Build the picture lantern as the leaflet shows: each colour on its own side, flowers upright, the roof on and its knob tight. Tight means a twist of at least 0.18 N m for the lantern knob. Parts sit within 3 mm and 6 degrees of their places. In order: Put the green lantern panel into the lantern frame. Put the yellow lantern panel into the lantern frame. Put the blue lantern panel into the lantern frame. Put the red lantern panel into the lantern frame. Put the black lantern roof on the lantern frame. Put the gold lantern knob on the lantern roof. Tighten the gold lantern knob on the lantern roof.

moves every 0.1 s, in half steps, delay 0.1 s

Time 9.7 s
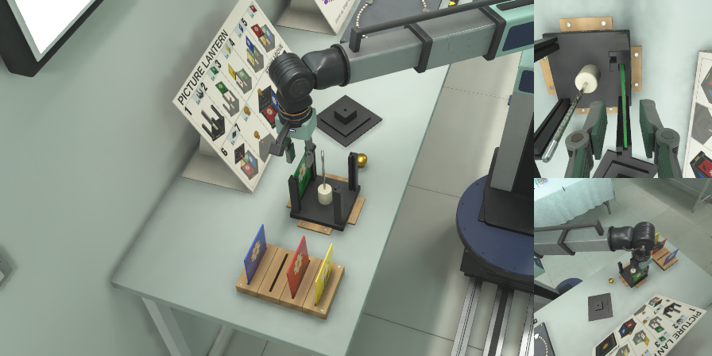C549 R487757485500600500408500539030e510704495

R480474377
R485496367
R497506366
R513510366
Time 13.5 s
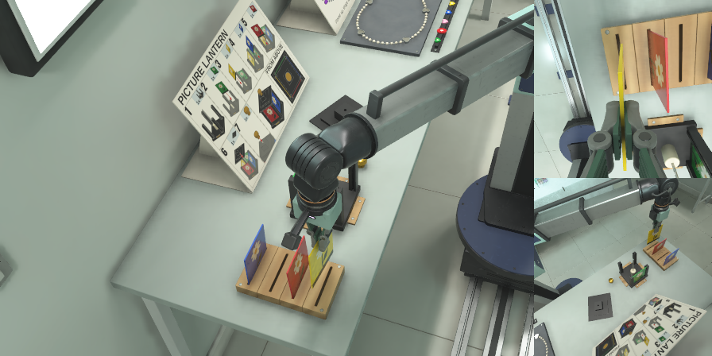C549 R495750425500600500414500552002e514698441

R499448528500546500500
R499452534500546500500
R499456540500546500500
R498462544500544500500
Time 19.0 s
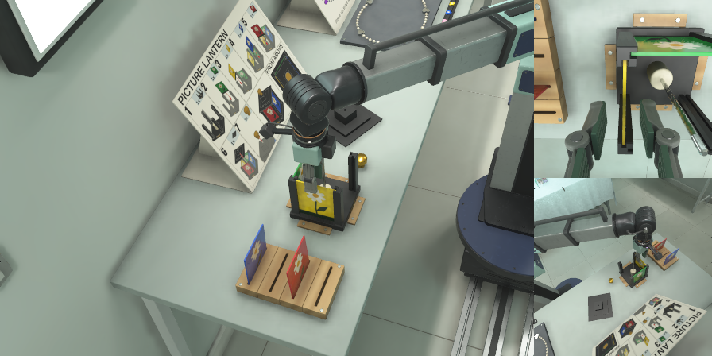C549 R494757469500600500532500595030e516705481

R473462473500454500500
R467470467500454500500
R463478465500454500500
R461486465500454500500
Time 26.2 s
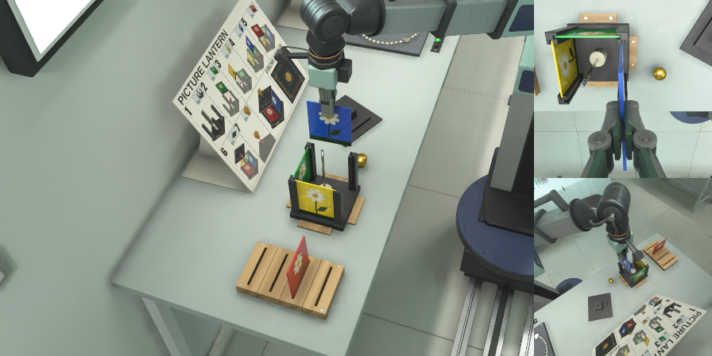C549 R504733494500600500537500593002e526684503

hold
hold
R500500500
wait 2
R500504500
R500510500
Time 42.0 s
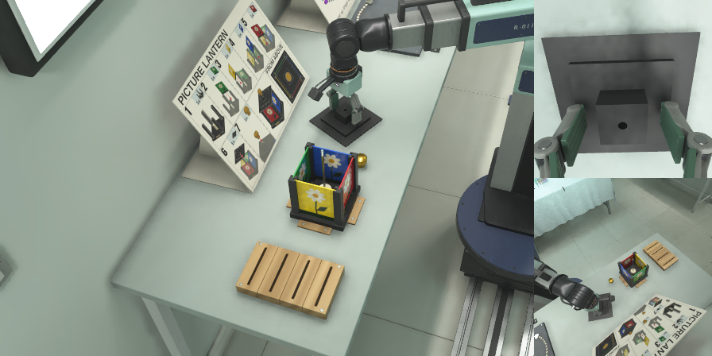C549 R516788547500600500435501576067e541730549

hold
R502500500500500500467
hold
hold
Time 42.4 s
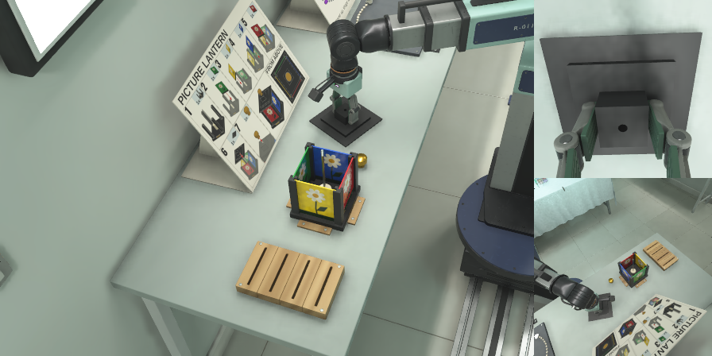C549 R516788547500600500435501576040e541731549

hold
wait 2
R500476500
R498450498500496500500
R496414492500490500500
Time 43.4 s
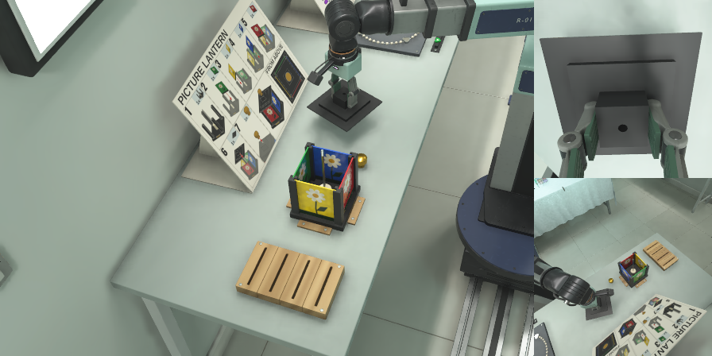C549 R515770544500600500429500571039e540716547

R481402419500482500500
R477416407500482500500
R474426397500482500500
R472438391500482500500
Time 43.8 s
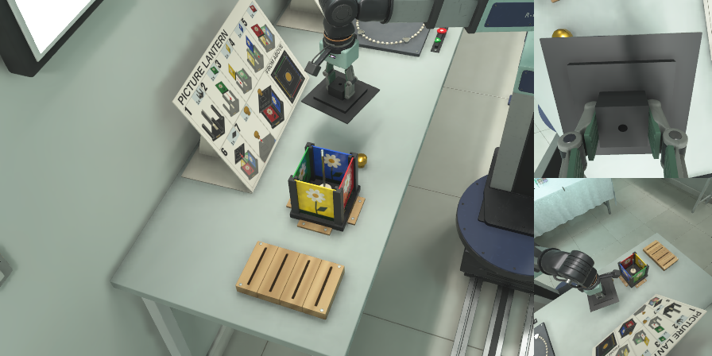C549 R512752531500600500422500563039e536701535

R472446385500482500500
R470452383498482500500
R470456381498482500500
R470462381498482500500
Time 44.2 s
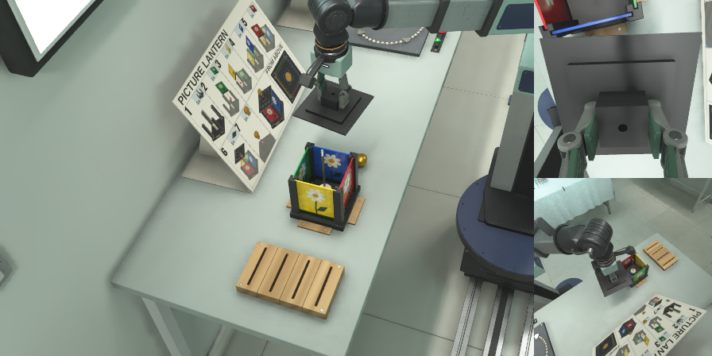C549 R507741511500600501415500553039e530691518

R470470381500482500500
R472488391500484500500
R477506407500486500500
R486520439498490500500
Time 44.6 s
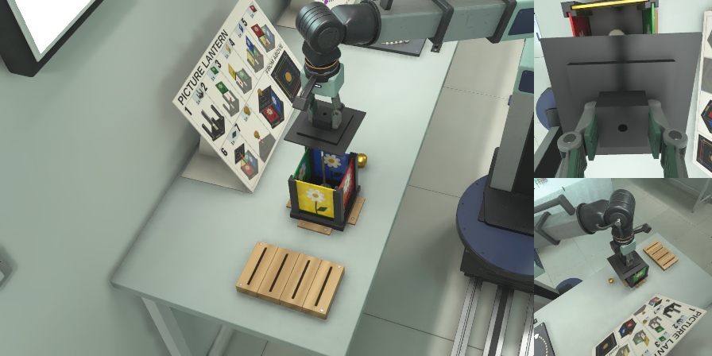C549 R501736490500600501410500544039e523686499

R493526470498494500500
R498518492
hold
hold
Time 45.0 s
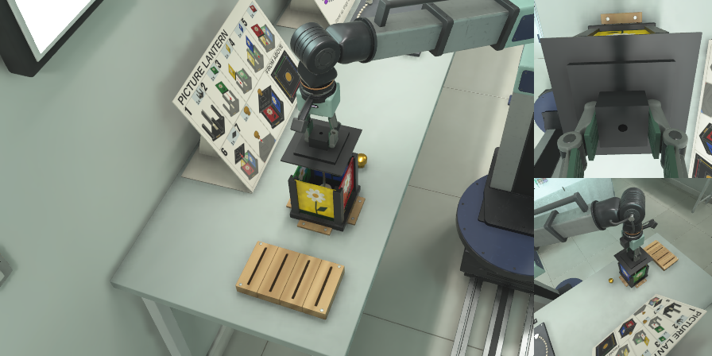C549 R499740482500600500408500539039e521689492

hold
R500506500
R500510500500498500500
R500514500
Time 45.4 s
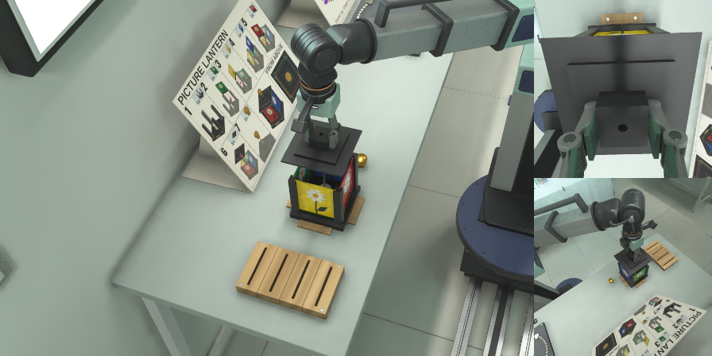C549 R499741482500600500408500539039e521690492

R500516500
R500524500
R500530500
R500542500
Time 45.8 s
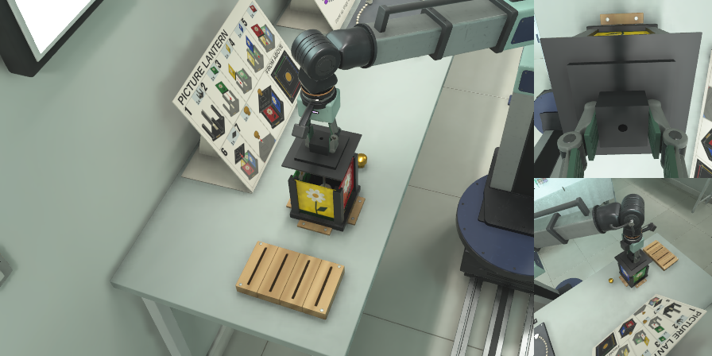C549 R499744482500600500408500539039e521692492

R500548500
R500548500
R500540500
R500526500
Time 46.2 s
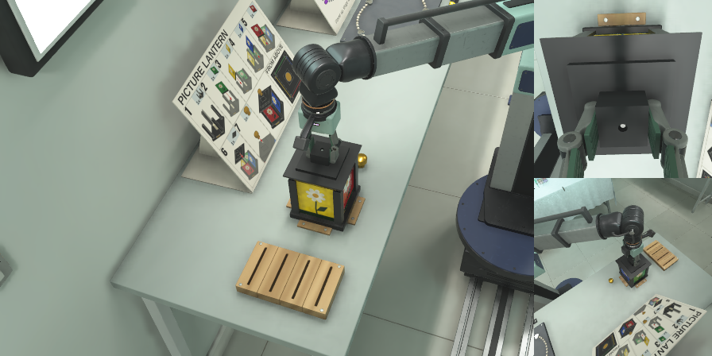C549 R499752482500600500408500539039e521699493

R500516500
hold
R500502500
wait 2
R500500500500500500517
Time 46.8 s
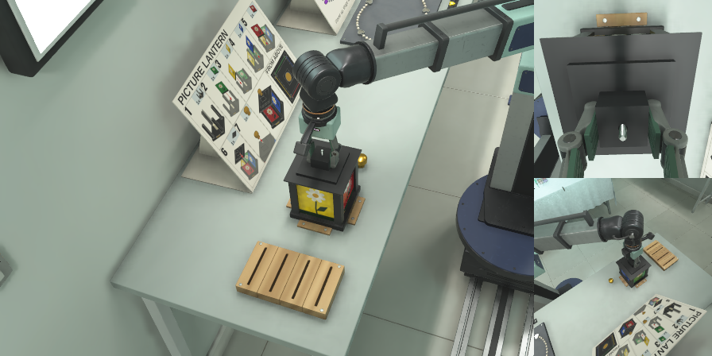C549 R499755482500600500408501539039e521703493

hold
hold
hold
hold
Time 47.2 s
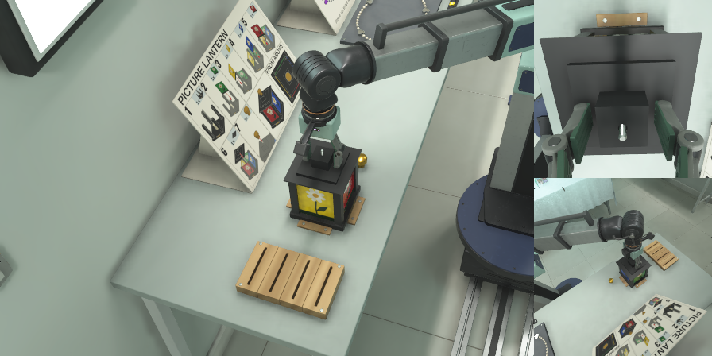C549 R499755482500600500408501539056e521703493

hold
R500488500
R500464500
R510442512
R525430531500498500500
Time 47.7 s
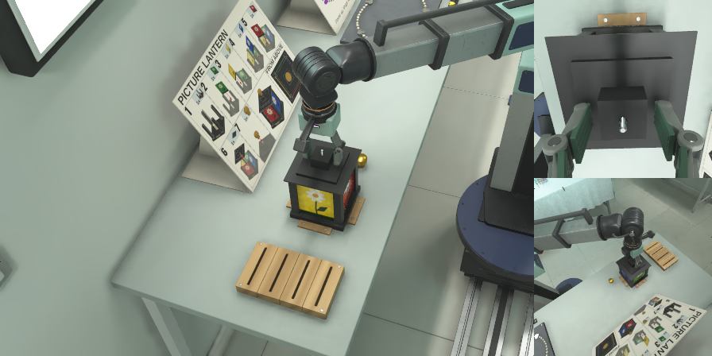C549 R499752482500600500408500539056e521701493

R546454556500496500500
R562500572500496500500
R571544582500494500500
R571570584
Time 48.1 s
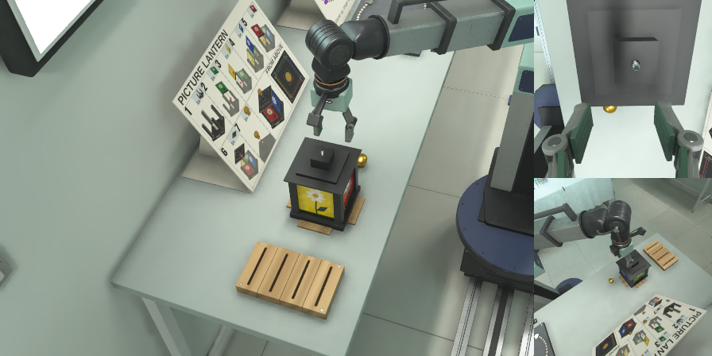C549 R508746492500600500407500537056e528694500

R565582578502494500500
R556596566502494500500
R544604552
R531606535500496500500
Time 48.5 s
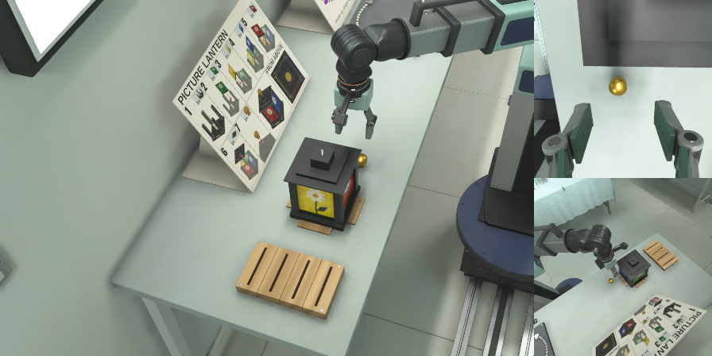C549 R519762505500600500406500533056e541707513

R517592521500496500500
R508570510
R502542504
hold
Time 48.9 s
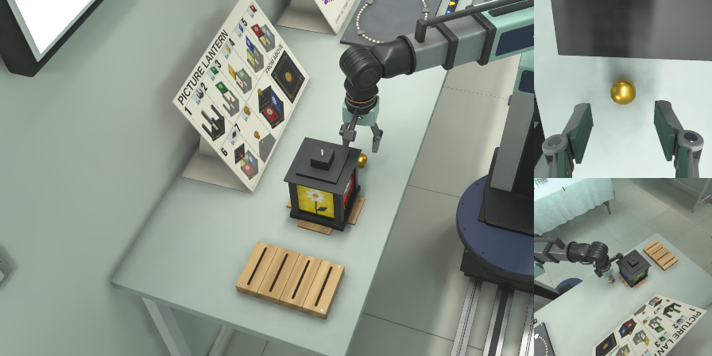C549 R522777509500600500405500531056e545721517

hold
hold
R500516500
R500534500
R500550500
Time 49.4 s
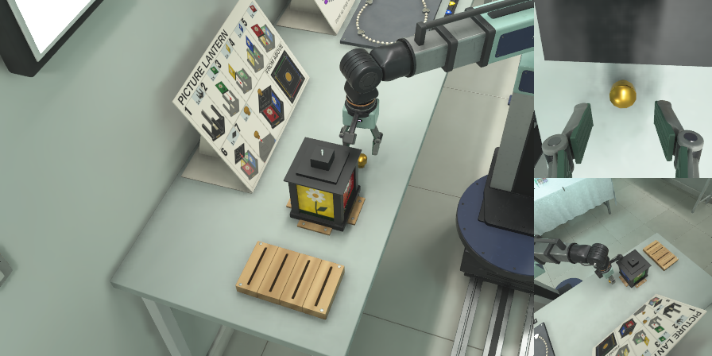C549 R522779509500600500405500531056e546723517

R500554500500500500487
R500544500
R500530500
R500516500
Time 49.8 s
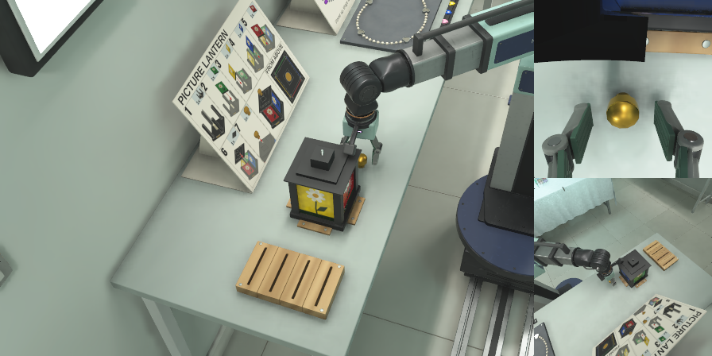C549 R522788509500600500405500531056e545731517

hold
hold
R500500500500500500476
hold
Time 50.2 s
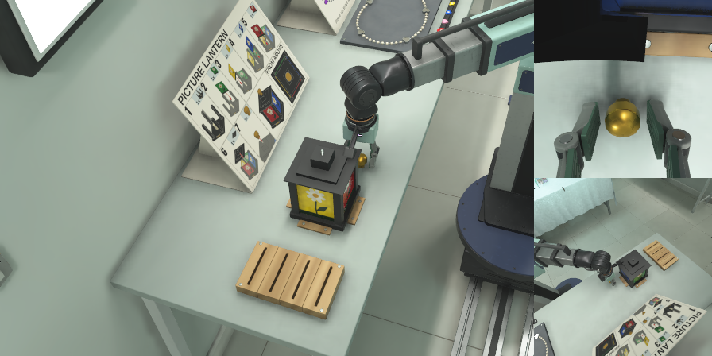C549 R522790509500600500405500531043e546732517

hold
hold
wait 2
R500478500500498500500
R500452498500494500500
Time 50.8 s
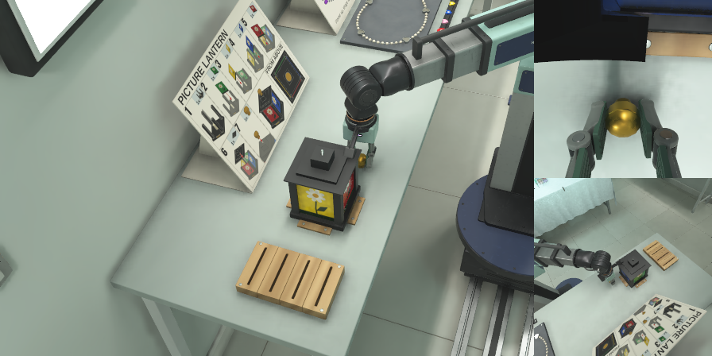C549 R522790509500600500405500531028e546732517

R498418496500484500500
R494398494500476500500
R488384488500472500500
R483382481500470500500
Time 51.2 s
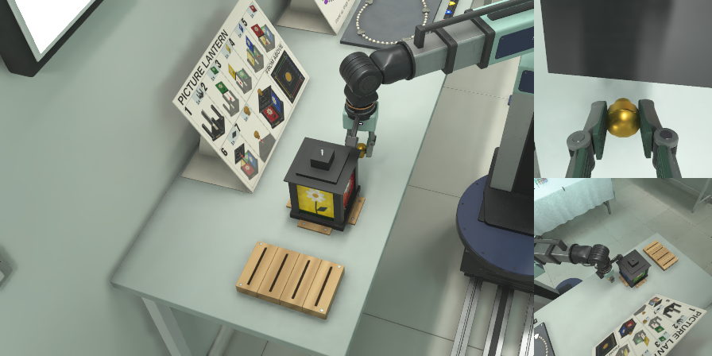C549 R522778508500600500403500524028e545722517

R475386469500470500500
R465394459500468500500
R454404444500468500500
R444416434500468500500
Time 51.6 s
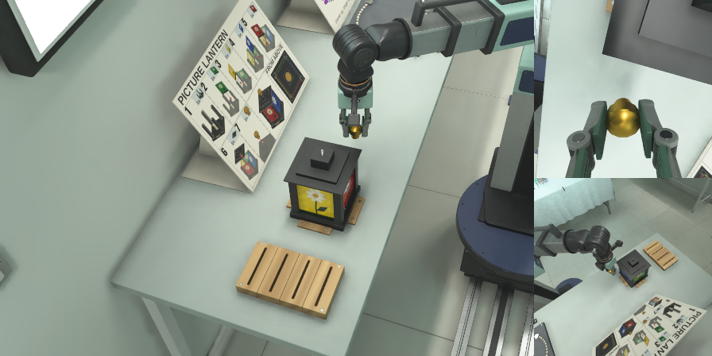C549 R518757504500600500400500505028e541705513

R437428424500470500500
R433438422500470500500
R437454424500472500500
R444474434500476500500
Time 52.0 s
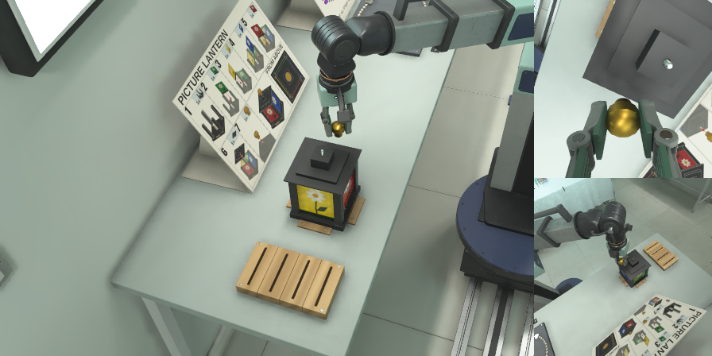C549 R507743491500600500401500486028e529693501

R463496457498484500500
R483512477
R496514494
R500508500500498500500
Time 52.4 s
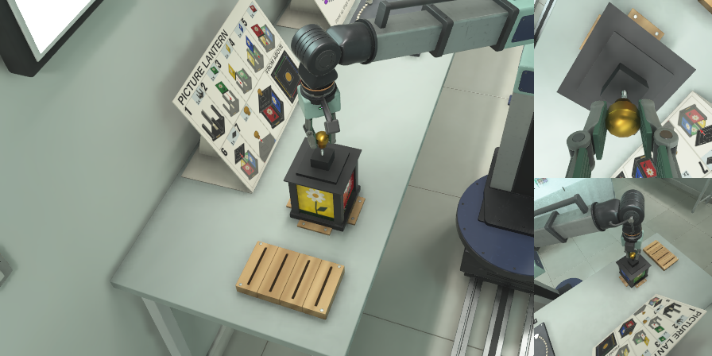C549 R499741482500600500403500475028e521690493

hold
hold
hold
R500506500
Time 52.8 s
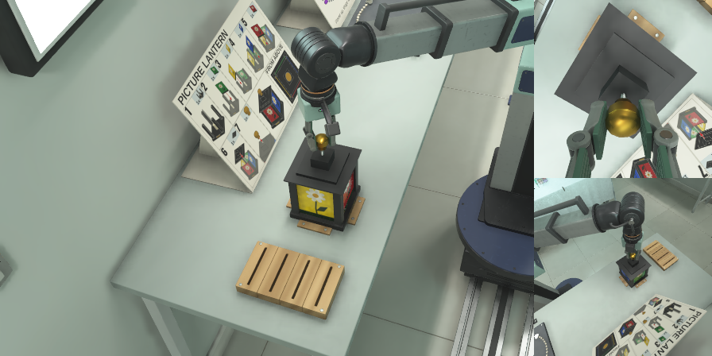C549 R499742482500600500404500474028e521691492

R500510500
R500514500
R500514500
R500514500
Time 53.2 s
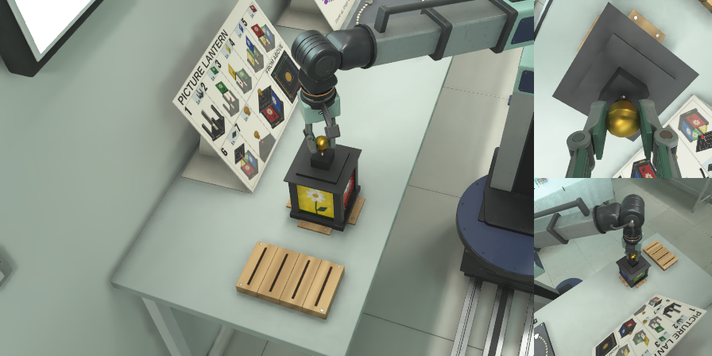C549 R499744482500600500404500474028e521693492

R500512500
R500510500
R500508500500508500500
R500506500500544500500
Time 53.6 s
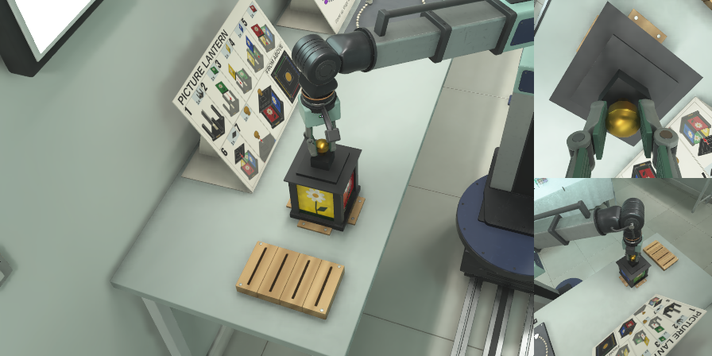C549 R499746482500600500403500474028e521695493

R500504500500586500500
R500504500500616500500
R500504500500626500500
R500504500500628500500
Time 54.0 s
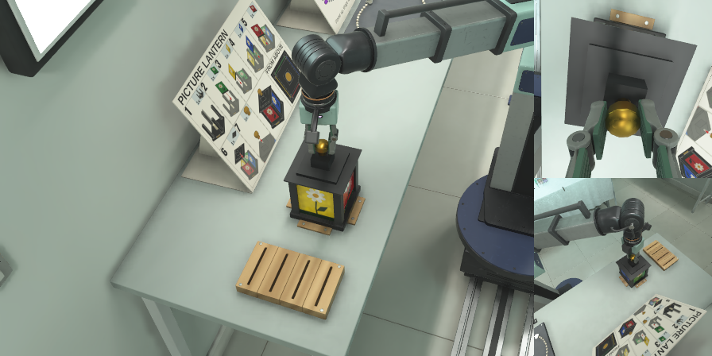C549 R500746482500600500403500525028e521695492

R498504500500628500500
R498504500500628500500
R498504500500628500500
R498504500500628500500
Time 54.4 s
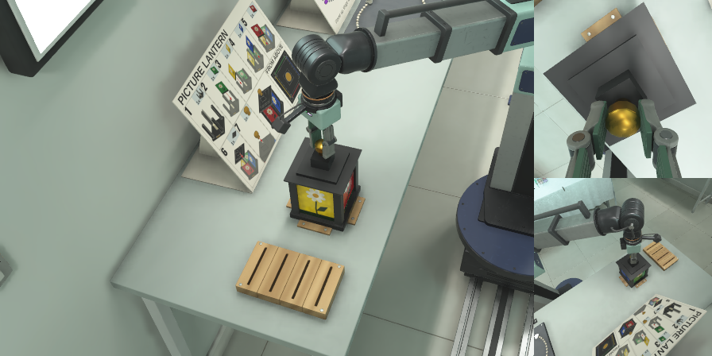C549 R500746482500600500449500586028e521695493

R498504500500630500500
R498504500500630500500
R498504500500630500500
R498504502500628500500
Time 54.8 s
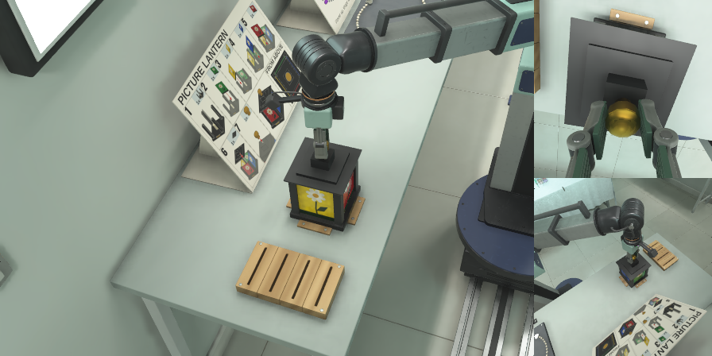C549 R500746482500600500525500597028e521695493

R498504502500628500500
R498504502500628500500
R498504502500628500500
R498504502500628500500
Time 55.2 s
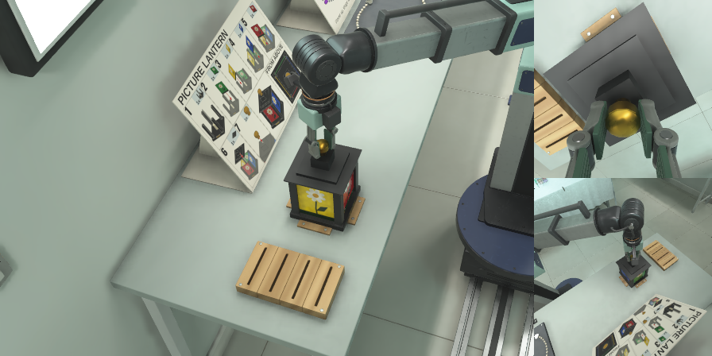C549 R500746482500600500586500551028e521695493

R500504502500630500500
R500504502500630500500
R500504502500630500500
R500504502500628500500
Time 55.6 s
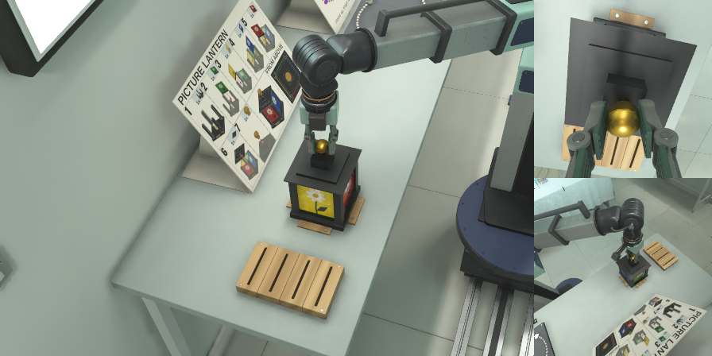C549 R499746482500600500597500475028e521695493

R500504502500622500500
R500504502500584500500
R500504502500544500500
hold
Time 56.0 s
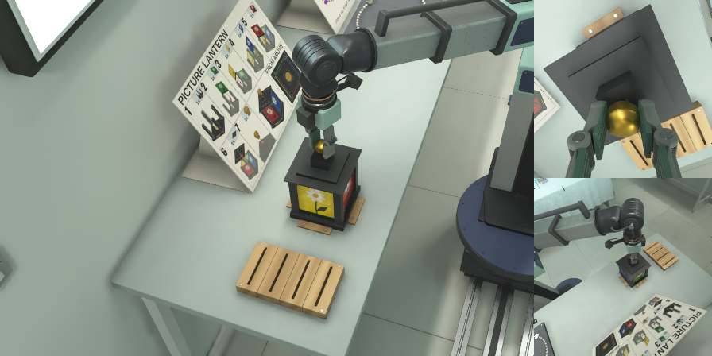C549 R499746482500600500563500422028e521695492

hold
hold
R500504502500500500511
hold
hold
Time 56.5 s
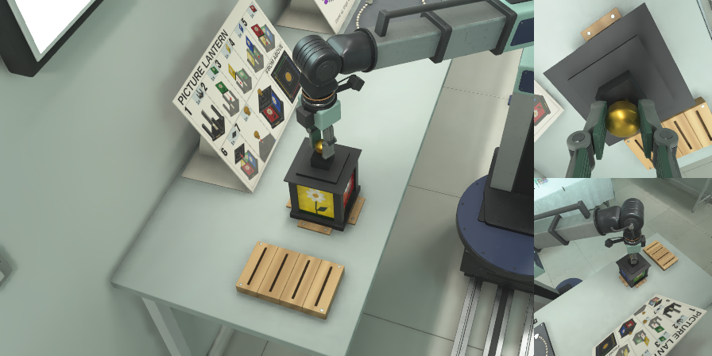C549 R499746482500600500560500420028e521695492

R500502500
R500500500500492500500
R500500500500454500500
R500500500500412500500
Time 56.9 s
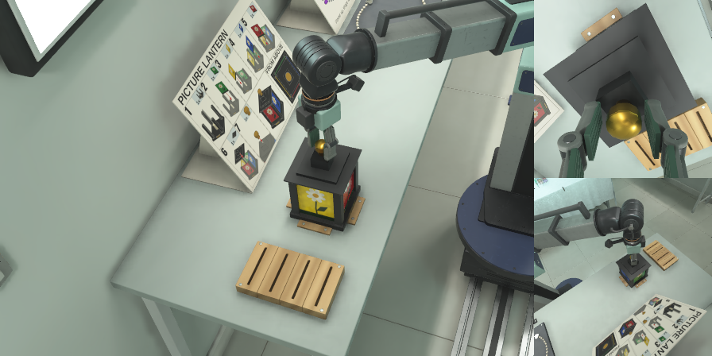C549 R499747482500600500561500421039e522695493

R500500500500380500500
R500500500500370500500
R500500500500368500500
R500500500500368500500
